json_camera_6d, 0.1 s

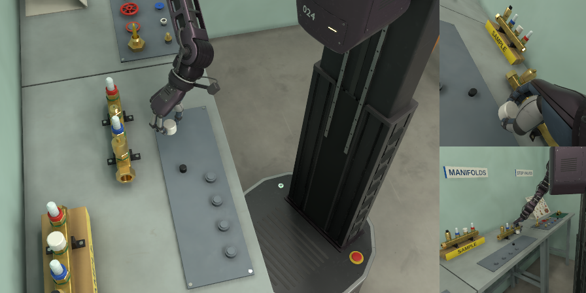R -124 -51 1325, 0 60 80, -80 48 -36, 25, tips 12 19 104, 20 57 106, 5 58 105, -9 34 48, -18 34 43. Base. Camera 1123, 0 -60 -80
{"arm": {"position": [-0.124, -0.051, 1.325], "rotation": [0.597, 0.645, -0.478, -0.802, 0.480, -0.355], "gripper": 0.025, "thumb": [0.012, 0.019, 0.104], "index": [0.020, 0.057, 0.106], "middle": [0.005, 0.058, 0.105], "ring": [-0.009, 0.034, 0.048], "little": [-0.018, 0.034, 0.043]}, "base": [0.000, 0.000, 0.000]}

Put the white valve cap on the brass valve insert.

{"arm": {"position": [-0.175, -0.083, 1.317], "rotation": [0.596, 0.645, -0.478, -0.803, 0.479, -0.356], "gripper": 0.011, "thumb": [0.015, 0.037, 0.099], "index": [0.019, 0.048, 0.103], "middle": [0.005, 0.048, 0.102], "ring": [-0.009, 0.035, 0.047], "little": [-0.018, 0.035, 0.043]}, "base": [0.000, 0.000, 0.000]}
